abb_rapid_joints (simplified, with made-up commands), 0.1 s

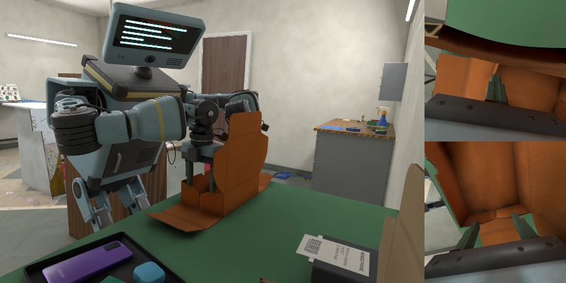R joints 111 31 -79 99 85 -97 -25, 513 -126 82, 2 1 -100, 100 3 2, 71. L joints 122 30 -96 104 -103 81 -104, 543 108 83, 31 0 -95, 1 -100 0, 0. Torso joints 403. Base. Camera 962 -710 358, -57 80 -20, 81 59 4
T_ROB_R: MoveAbsJ [110.8,30.7,-79.4,98.6,85.2,-97.3,-24.7], v10, fine, tool0;
T_ROB_R: g_MoveTo 71.3;
T_ROB_L: MoveAbsJ [122.3,30.3,-95.8,104.2,-103.4,81.2,-103.6], v10, fine, tool0;
T_ROB_L: g_MoveTo 0.0;
Set_torso [403.4];
Set_base [0.0,0.0,0.0];

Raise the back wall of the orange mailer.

T_ROB_R: MoveAbsJ [110.3,31.0,-79.8,99.5,84.2,-96.7,-24.2], v40, fine, tool0;
T_ROB_R: g_MoveTo 72.3;
T_ROB_L: MoveAbsJ [124.4,37.6,-95.0,110.4,-104.0,82.0,-104.6], v300, fine, tool0;
T_ROB_L: g_MoveTo 40.0;
Set_base [0.0,0.1,0.0];
